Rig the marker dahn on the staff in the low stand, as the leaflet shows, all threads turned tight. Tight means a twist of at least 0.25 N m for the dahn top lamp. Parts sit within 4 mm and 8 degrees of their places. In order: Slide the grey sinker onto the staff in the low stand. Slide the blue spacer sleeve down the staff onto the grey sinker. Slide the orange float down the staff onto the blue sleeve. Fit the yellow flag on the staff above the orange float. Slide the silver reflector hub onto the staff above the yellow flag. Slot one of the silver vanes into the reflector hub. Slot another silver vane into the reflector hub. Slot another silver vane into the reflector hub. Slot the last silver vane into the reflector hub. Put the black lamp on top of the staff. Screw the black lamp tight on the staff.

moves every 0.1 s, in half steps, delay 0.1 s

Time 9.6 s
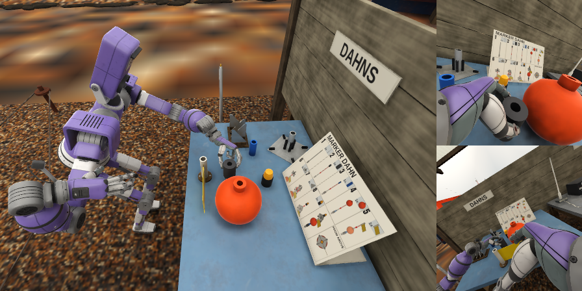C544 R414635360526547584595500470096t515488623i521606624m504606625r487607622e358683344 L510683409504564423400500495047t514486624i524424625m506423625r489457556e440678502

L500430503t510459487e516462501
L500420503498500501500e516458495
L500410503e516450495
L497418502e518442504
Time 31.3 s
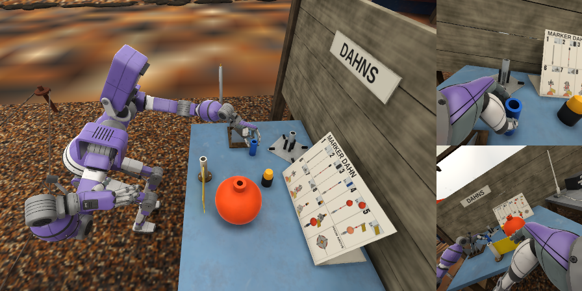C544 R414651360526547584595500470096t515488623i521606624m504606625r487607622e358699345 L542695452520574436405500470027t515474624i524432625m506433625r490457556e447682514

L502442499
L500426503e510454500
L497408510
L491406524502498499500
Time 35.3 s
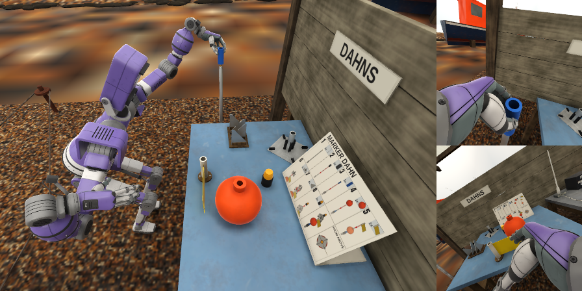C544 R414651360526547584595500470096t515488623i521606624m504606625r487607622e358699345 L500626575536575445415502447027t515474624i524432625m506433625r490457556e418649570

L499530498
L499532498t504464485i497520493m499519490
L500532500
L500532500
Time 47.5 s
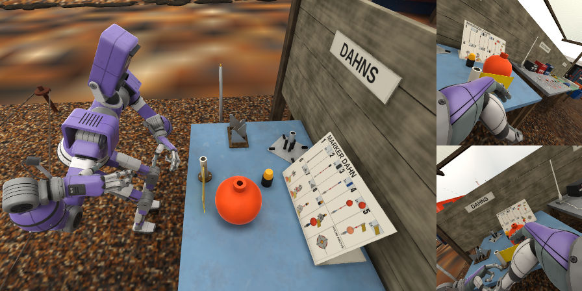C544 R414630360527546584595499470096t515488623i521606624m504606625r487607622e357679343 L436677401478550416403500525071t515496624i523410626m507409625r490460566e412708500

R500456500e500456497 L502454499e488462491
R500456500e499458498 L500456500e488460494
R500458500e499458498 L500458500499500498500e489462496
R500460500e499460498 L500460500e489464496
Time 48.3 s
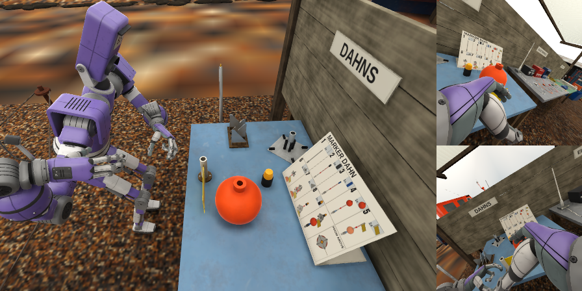C544 R414610360527547584595499470096t515488623i521606624m504606625r487607622e357658342 L437657401479550416403501525071t515496624i523410626m507409625r490460566e407689497

R498460501e498460501 L500460500e488458497
R500460500e498460501 L500460500e488458497
R500456500e500456500 L500456500e486454495
R500456500e498456501 L500454500e486454495
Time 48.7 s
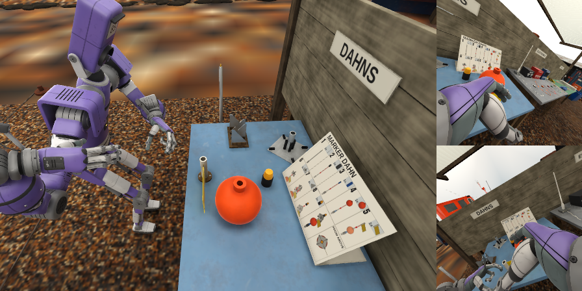C544 R414601360527547584595499470096t515488623i521606624m504606625r487607622e357649342 L437648401478550416403501525071t515496624i523410626m507409625r490460566e404680496

R500462500e497460502 L500460500e483456498
R500466500e495462504 L500466500e478458501
R503474500e493468508 L500476500e474460505
R503484500500500503500e496478505 L500486500501500502500e477474500
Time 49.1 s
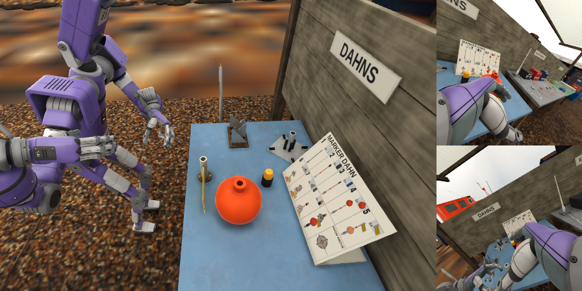C544 R414593360527547584595499470096t515488623i521606624m504606625r487607622e356641343 L437640401479550416403501525071t515496624i523410626m507409625r490460566e400671496

R503496500 L500498500e484492495
L500504500
hold
hold
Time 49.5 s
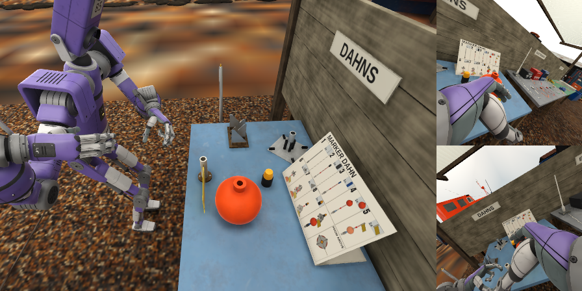C544 R414593360526547584595500470096t515488623i521606624m504606625r487607622e356640343 L437640401478550416403500525071t515496624i523410626m507409625r490460566e397670496

hold
hold
B506497501
B518491502
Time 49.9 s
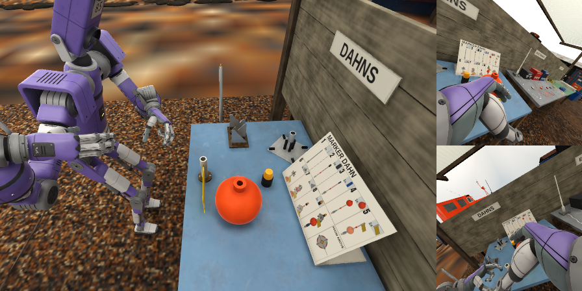C544 R414592360526547584596500470096t515488623i521606624m504606625r487607622e357640343 L437639401478550416403500525071t515496624i523410626m507409625r490460566e398670495

B532485503
B544479504
B551475506
B554474506
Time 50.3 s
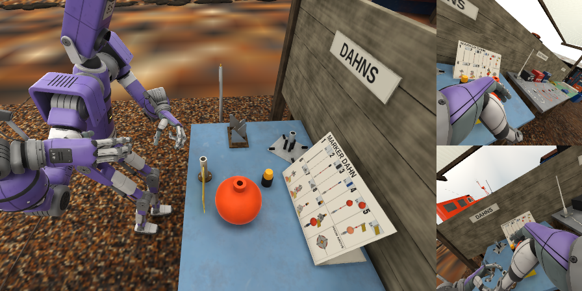C544 R433593352525547585596500471096t515488623i521606624m504606625r487607622e375640335 L455640394479550416403500524071t515496624i523410626m507409625r490460566e414670488

B554474506
B549476505
B542480505
B530485503
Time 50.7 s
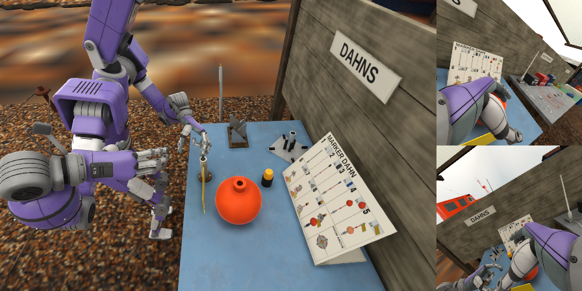C544 R457593343524547585596500473096t515488623i521606624m504606625r487607622e398640326 L478640386480550416403500522071t515496624i523410626m507409625r490460566e435670479

B516492502
hold
hold
hold
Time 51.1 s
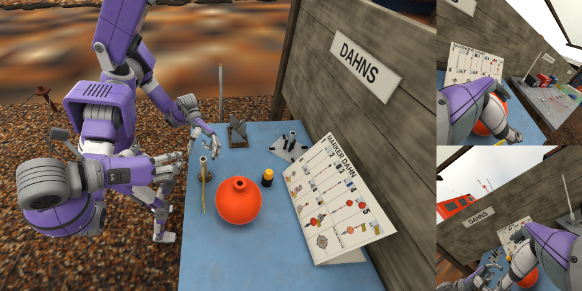C544 R460592342523547585596500474096t515488623i521606624m504606625r487607622e403640324 L482640384481550416403500522071t515496624i523410626m507409625r490460566e440670477

hold
hold
hold
hold
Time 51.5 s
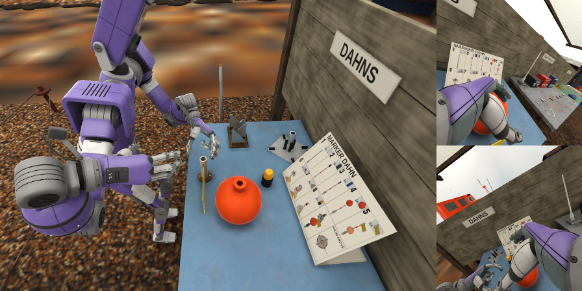C544 R460592342523547585596500473096t515488623i521606624m504606625r487607622e403640324 L481640385481550415402500522071t515496624i523410626m507409625r490460566e439670477

L513504500e515494514
L528512501e531486532
L547520503e545476544
L562524503e553466551
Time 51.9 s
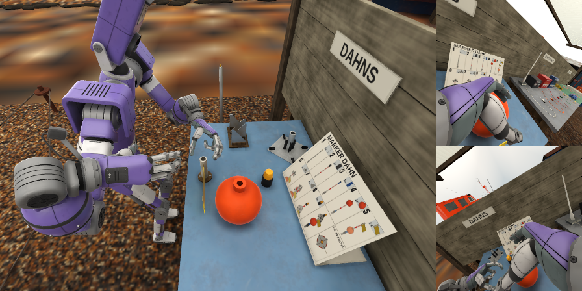C544 R460592342523547585596500473096t515488623i521606624m504606625r487607622e403640324 L485641385481550415402500522071t515496624i523410626m507409625r490460566e442668480

L581530505e552462543
L591534505e540466527
L594536505
L591534505
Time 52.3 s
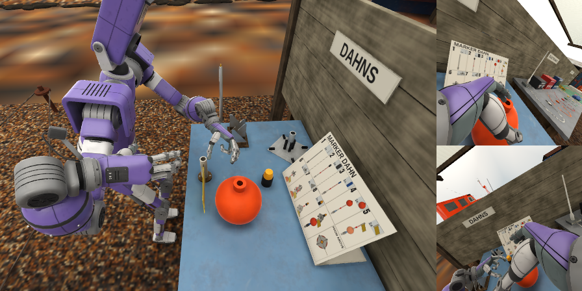C544 R460592342524547585596500473096t515488623i521606624m504606625r487607622e403640324 L505649385481550416403500523071t515496624i523410626m507409625r490460566e454660489

L581532505
L568526504
L550518503
L534512502
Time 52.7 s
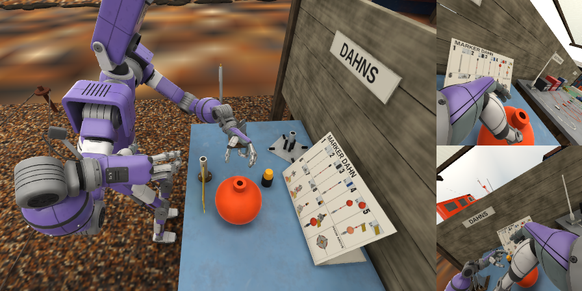C544 R460592342524547585596500473096t515488623i521606624m504606625r487607622e403640324 L518654386480550416403500523071t515496624i523410626m507409625r490460566e458656488

L517506500
hold
hold
hold
hold
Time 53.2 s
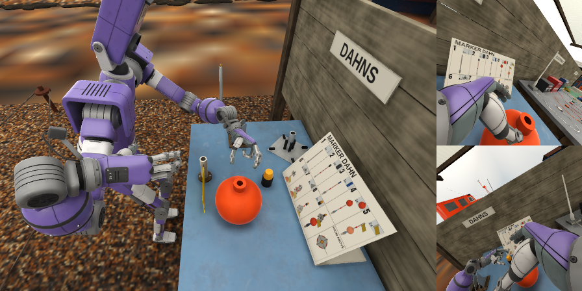C544 R460592342523547585596500473096t515488623i521606624m504606625r487607622e403640324 L522655386481550415402500522071t515496624i523410626m507409625r490460566e459654487

L496508488
L492516473
L489524458e506494481
L487530450e515484484
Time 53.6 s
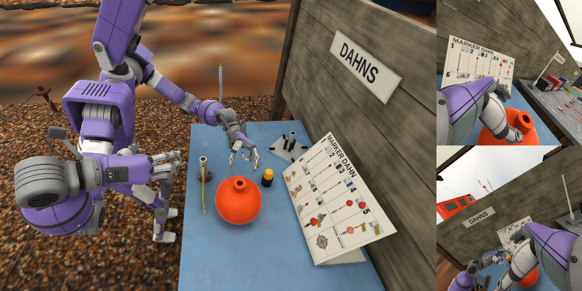C544 R460592342523547585596500473096t515488623i521606624m504606625r487607622e403640324 L520658381481550415403500522071t515496624i523410626m507409625r490460566e459654484

L490530450e513482480
L490528453501498502500e511484474
L491522462e510484480
L493518470e509486486
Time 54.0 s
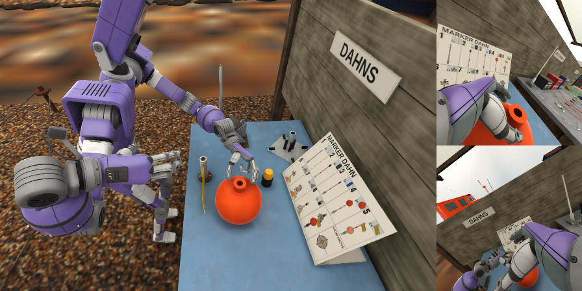C544 R460592342523547585596500473096t515488623i521606624m504606625r487607622e403640324 L518663372481550416402499522071t515496624i523410626m507409625r490460566e461651480

L497508482e506490491
L499504496
hold
Lt500497500i500502500m500503500
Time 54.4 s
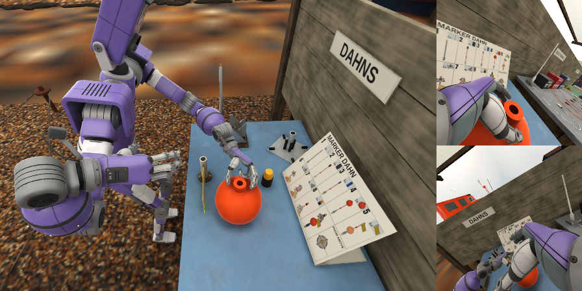C544 R460592342523547585596500473096t515488623i521606624m504606625r487607622e403640324 L517665369481550416402499521071t515496624i523410626m507409625r490460566e462649478

Lt500495500i500504500m500505500
Lm500505500
Lt500495500i500504500m500505500
Lt500496500i500504500m500505500
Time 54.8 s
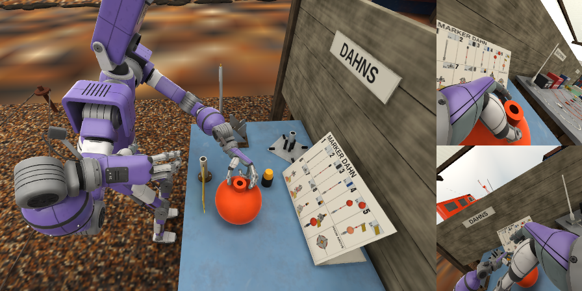C544 R460592342523547585596500473096t515488623i521606624m504606625r487607622e403640324 L518665369481550416402499521062t515491624i523414626m507415625r490460566e462649478

Lt500496500i500504500m500505500
Lt500496500i500504500m500505500
Lt500496500i500505500m500505500
Lt500496500i500505500m500505500
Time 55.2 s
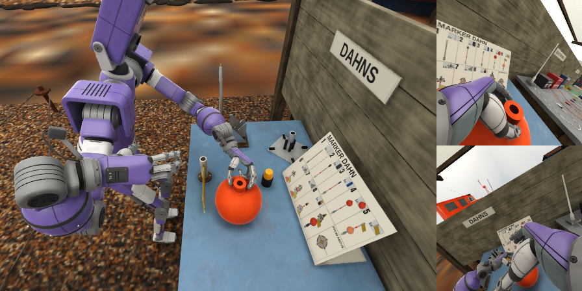C544 R460592342523547585596500473096t515488623i521606624m504606625r487607622e403640324 L518665369481550416402499521051t515486624i523419626m507421625r490460566e462649478

Lt500496500i500505500m500505500
Lt500496500i500505500m500505500
Lt500496500i500505500m500501500
Lt500500499i500506500
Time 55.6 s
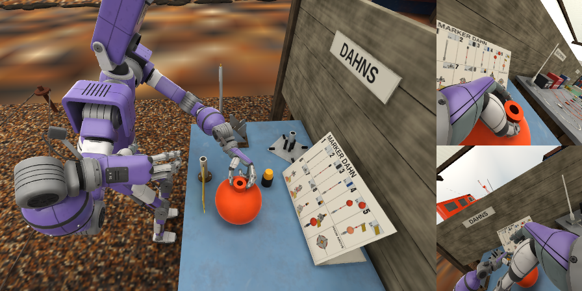C544 R460592342523547585596500473096t515488623i521606624m504606625r487607622e403640324 L518665369481550416402500521043t515483625i523425626m507424626r490460566e462649478

Lt500499500i500501500m500502500
Lt501485497i499507498m499509497r500500499
Lt503469492i499514496m499515495r500500497
Lt504461487i498520495m499520493
Lt504462487r500500497
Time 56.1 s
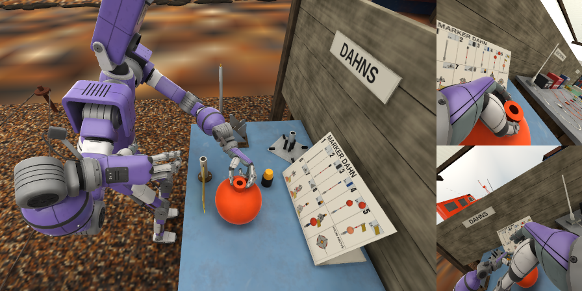C544 R460592342523547585596500473096t515488623i521606624m504606625r487607622e403640324 L518665369481550416402500521039t515481624i523428625m507426625r490460563e462649478

Lt504464488i498518495m499518494r500500497
Lt503472492i499514497m499514496
Lr500500497
L502498499
L502484499t502472492r500499497e511488504
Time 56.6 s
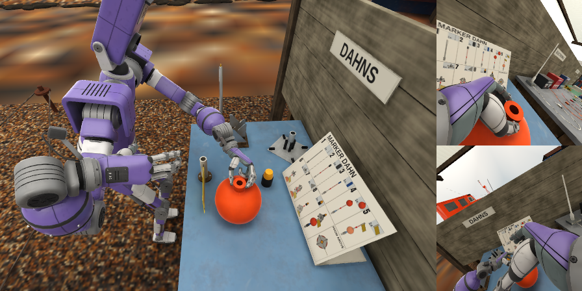C544 R460592342523547585596500473096t515488623i521606624m504606625r487607622e403640324 L518665369481550416402499521039t515481624i523428625m507427625r490460560e462649479

L500468500e521474512
L500442500t503470491i499515496m499515495r500499498e530458517
L500426503500500500500t505466489i498517495m499517494r500499499
L497412512500498500500t505463487i498519494m499519493r500499499
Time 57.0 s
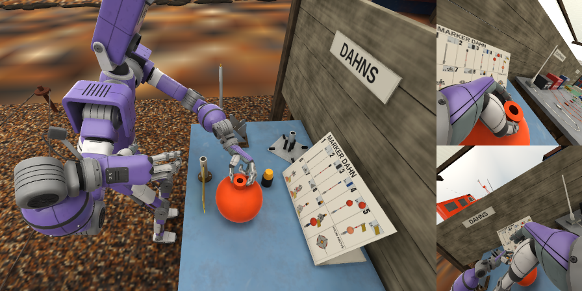C544 R460592342523547585596500473096t515488623i521606624m504606625r487607622e403640324 L518659369481550416402499521039t514481624i524428625m506426625r490459557e466645481

L496406528500494500500t506461486i498520494m499520493r500499499
L495414556500490500500r500499499
L493432580500486500500
L489444593500484500500
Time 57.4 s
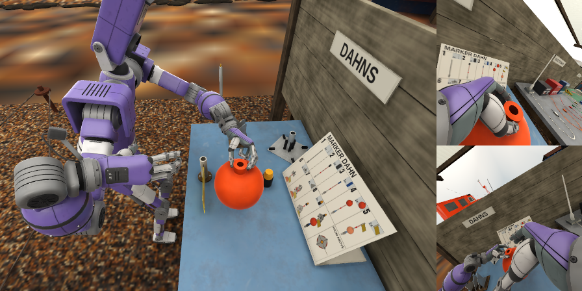C544 R460592342523547585596500473096t515488623i521606624m504606625r487607622e403640324 L517640378486551415401499516038t514481624i523428625m506427625r490457556e469640489

L487444597500484500500e496496575
L487446597500484500500e495492576
L489450596500484500500e491490572
L489450598500482500500e488488571
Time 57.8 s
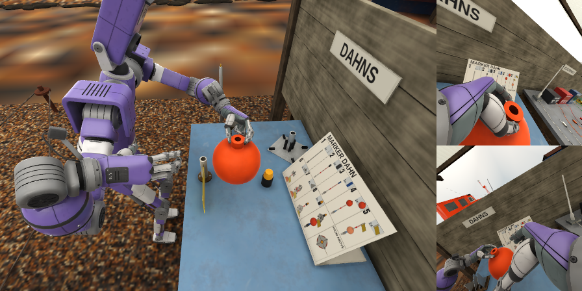C544 R460592342523547585596500473096t515488623i521606624m504606625r487607622e403640324 L515628398497551414400500503038t514481624i523428625m506427625r490457556e468639505

L490452600500482500500e485484571
L489454598500482500500e483484570
L489456598500484500500e480482570
L488458601500482500500e475480571
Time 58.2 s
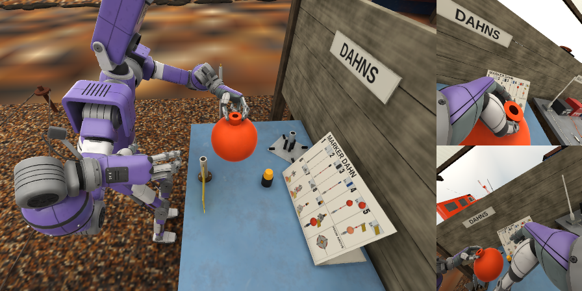C544 R460592342523547585596500473096t515488623i521606624m504606625r487607622e403640324 L513620416507551414400500491038t514481624i523428625m506427625r490457556e465637516

L489460603500482500500e473478570
L488460601498482501500e467476570
L489462603501482502500e463474570
L489460603500482500500e459470568
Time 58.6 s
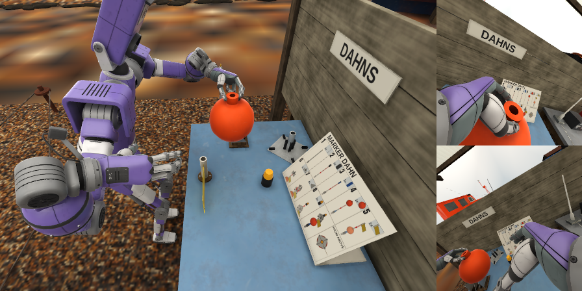C544 R460592342523547585596500473096t515488623i521606624m504606625r487607622e403640324 L511611437519550416402500478038t514481624i523428625m506427625r490457556e460633530

L488464601500482500500e455472566
L488464604500482500500e446470565
L488464604500482500500e441468561
L488466604500480500500e435468561
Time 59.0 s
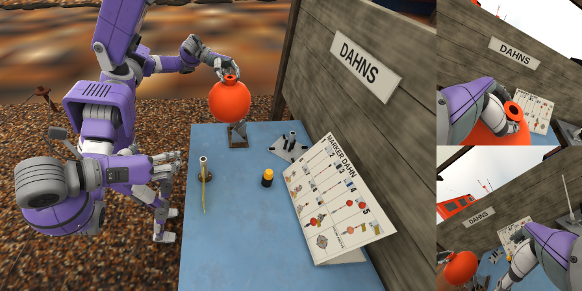C544 R460592342524547585596500473096t515488623i521606624m504606625r487607622e403640324 L509603462531550419407500464038t514481624i523428625m506427625r490457556e446625548

L489468603500480500500e432468556
L488468601500482500500e425466551
L488470604500482500500e419464548
L489472606501480502500e412458546
